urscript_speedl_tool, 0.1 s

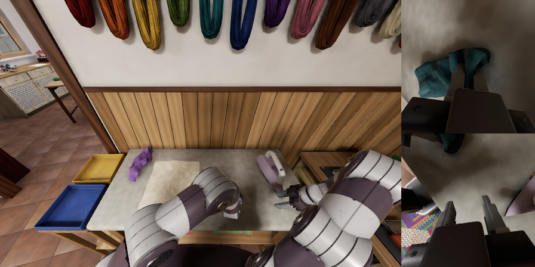R 381 668 298, -45 86 23, 47 1 88, 50. L 184 745 353, 28 77 57, 15 56 -82, 17. Base. Camera 1631, 0 63 77, 100 0 0

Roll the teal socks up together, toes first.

speedl(in_tool([0.000, 0.000, 0.000, 0.00, 0.00, 0.00]), a=5) # right
rq_move(121) # right
speedl(in_tool([0.012, -0.030, -0.017, -0.44, -0.10, -0.33]), a=5) # left
rq_move(214) # left
set_base([0.000, 0.000, 0.00])
